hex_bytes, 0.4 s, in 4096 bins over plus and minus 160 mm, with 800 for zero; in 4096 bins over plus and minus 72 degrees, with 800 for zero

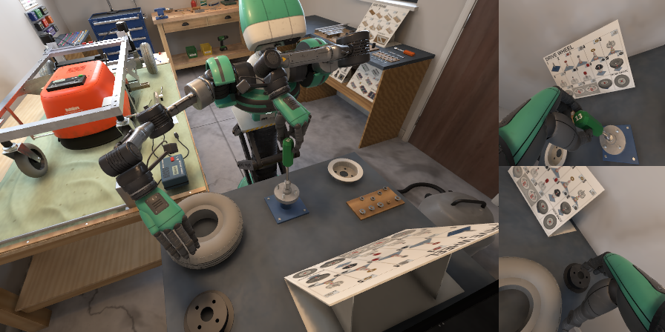R -203 499 302, 0 100 0, 73 0 -68, 96, tips 15 -10 124, 21 99 126, 4 104 126, -12 104 122, -28 102 103. L 81 413 509, -5 100 -8, -69 3 73, 13, tips 16 -27 124, 15 -66 125, 7 -45 62, -10 -43 56, -22 -42 51. Base. Camera 690, -5 69 73, 100 7 0

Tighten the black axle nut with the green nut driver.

80080080080080080000080080080080080080080080080080080080080080080080C8017A1800800800FFF800800800800800800800800800800800800800800800800800800
